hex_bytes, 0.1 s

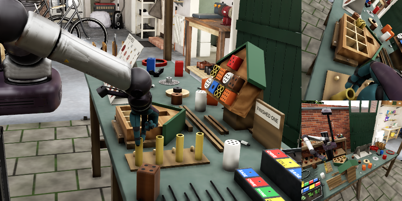R -28 465 1059, 0 100 0, 16 0 99, 18, tips 15 30 126, 24 62 126, 6 63 126, -10 40 66, -21 39 60. Base. Camera 561, 1 31 95, 100 -2 0

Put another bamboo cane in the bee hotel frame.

8008067FA800800800F8080683A7F07FB7EC7F58007E77F08017FF7E9800800800800800800
